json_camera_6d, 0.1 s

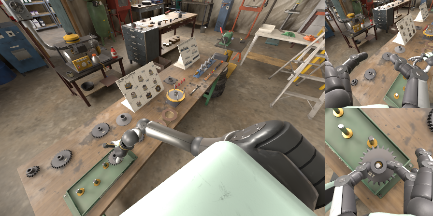R -274 276 679, -55 60 58, -20 -77 60, 24, tips 0 -22 144, 23 78 145, 0 20 146, -23 78 145. L -513 188 292, -6 -56 82, 98 12 15, 46, tips 0 33 145, 23 -102 130, 0 -31 147, -23 -102 130. Base. Camera 798, 0 -66 -75
{"right": {"position": [-0.274, 0.276, 0.679], "rotation": [-0.810, -0.218, -0.544, -0.197, -0.773, 0.603], "gripper": 0.024, "thumb": [0.000, -0.022, 0.144], "index": [0.023, 0.078, 0.145], "middle": [0.000, 0.020, 0.146], "ring": [-0.023, 0.078, 0.145]}, "left": {"position": [-0.513, 0.188, 0.292], "rotation": [0.187, -0.816, -0.547, 0.981, 0.121, 0.154], "gripper": 0.046, "thumb": [0.000, 0.033, 0.145], "index": [0.023, -0.102, 0.130], "middle": [0.000, -0.031, 0.147], "ring": [-0.023, -0.102, 0.130]}, "base": [0.000, 0.000, 0.000]}

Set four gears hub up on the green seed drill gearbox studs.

{"right": {"position": [-0.275, 0.279, 0.676], "rotation": [-0.809, -0.213, -0.548, -0.206, -0.771, 0.603], "gripper": 0.010, "thumb": [0.000, -0.001, 0.136], "index": [0.023, 0.078, 0.145], "middle": [0.000, -0.012, 0.131], "ring": [-0.023, 0.078, 0.145]}, "left": {"position": [-0.513, 0.188, 0.292], "rotation": [0.189, -0.816, -0.547, 0.980, 0.122, 0.156], "gripper": 0.046, "thumb": [0.000, 0.033, 0.145], "index": [0.023, -0.102, 0.130], "middle": [0.000, -0.031, 0.147], "ring": [-0.023, -0.102, 0.130]}, "base": [0.000, 0.000, 0.000]}
